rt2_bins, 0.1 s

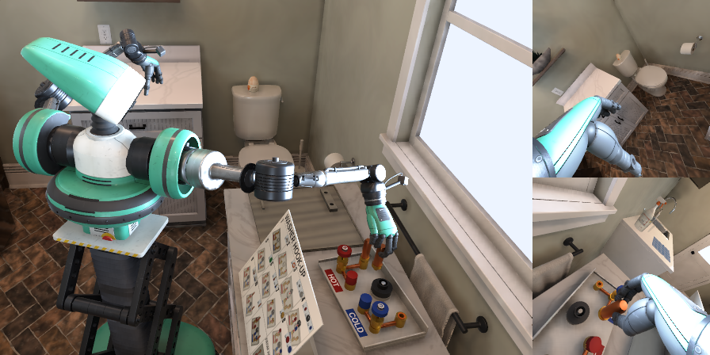R 74 -800 1020, 0 1 -100, -86 -52 0, 17, tips 15 32 123, 24 64 125, 5 64 124, -10 43 56, -22 41 51. L 489 82 1237, 0 0 -100, -100 0 0, 96, tips 15 12 123, 21 -106 124, 4 -106 125, -13 -107 122, -28 -104 102. Base. Camera -918 -646 1884, 81 16 -56, 22 -97 4

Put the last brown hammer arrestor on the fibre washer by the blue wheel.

0 122 127 121 128 128 125 250 128 128 128 128 128 128 128 128 128 128 128 128 128 128 128 128 128 128 128 128 128 0 128 128 128 128 128 128 128 128 128 128 128 128 128 128 128 128 128 128
